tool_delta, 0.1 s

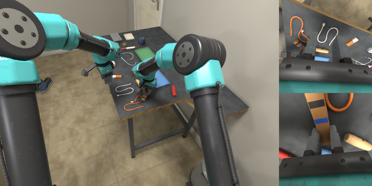R 50 666 629, -1 100 0, -91 -1 41, 21. L -179 525 585, 1 100 0, -52 0 85, 34. Camera 1500, 0 74 68, 100 0 0

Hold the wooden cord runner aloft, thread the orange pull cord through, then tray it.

R501497483499505511480 L491488509500500501500
